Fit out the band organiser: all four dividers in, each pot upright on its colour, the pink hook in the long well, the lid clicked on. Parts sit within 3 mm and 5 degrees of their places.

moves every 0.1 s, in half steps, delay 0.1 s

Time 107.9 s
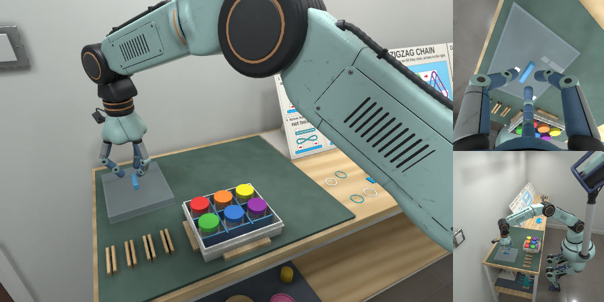C530 R442592382500600501588500548030t500473646i518510645m481511645e514509335

R500506500
R502514499498502501500t500498501i503502501m498501501
R503524497498504501500t500498502i506504502m495503502
R503528497i506503502
R502526499
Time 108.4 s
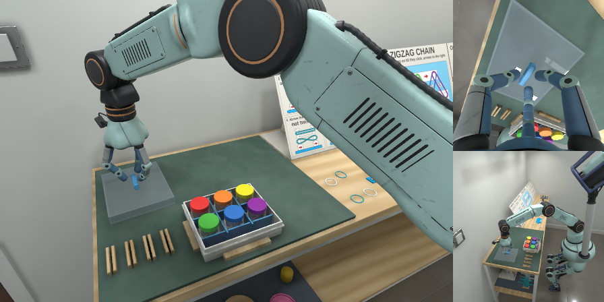C530 R442595382499600500589501546030t500475646i519511646m481511646e514509336

R500520500
R500514500
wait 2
R500500500
hold
Rt500505500i496498500m508495500
hold
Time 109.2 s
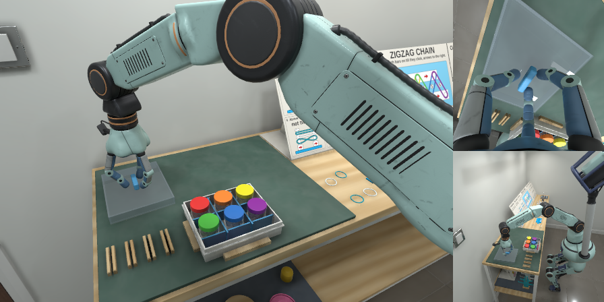C530 R442599382499600500589501546033t500475647i521512646m479512646e513510336

Rt500505500i496498500m504498500
Rt500505500i496498500m500501500
Rt500505500i496498500m499501500
Rt500501500i499500500m501499500
Rt500506497i492495496m509494496
